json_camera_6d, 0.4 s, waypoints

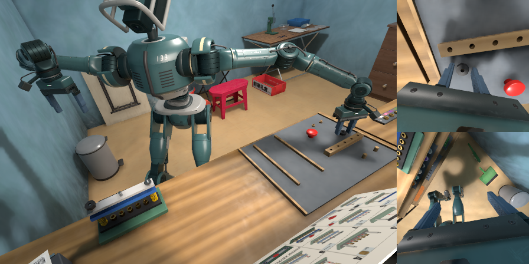R -475 -85 731, 13 79 60, -97 -3 24, 110. L 637 -4 860, 13 79 60, -99 14 2, 40. Base. Camera 623, -13 -79 -60
{"right": {"position": [-0.475, -0.085, 0.731], "rotation": [-0.204, 0.613, -0.763, -0.971, -0.026, 0.239], "gripper": 0.110}, "left": {"position": [0.637, -0.004, 0.860], "rotation": [0.074, 0.600, -0.797, -0.989, 0.145, 0.018], "gripper": 0.040}, "base": [0.000, 0.000, 0.000]}

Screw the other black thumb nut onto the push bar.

{"right": {"position": [-0.475, -0.085, 0.731], "rotation": [-0.204, 0.614, -0.763, -0.971, -0.026, 0.239], "gripper": 0.110}, "left": {"position": [0.638, -0.001, 0.862], "rotation": [0.073, 0.600, -0.797, -0.989, 0.145, 0.019], "gripper": 0.040}, "base": [0.000, 0.000, 0.000]}
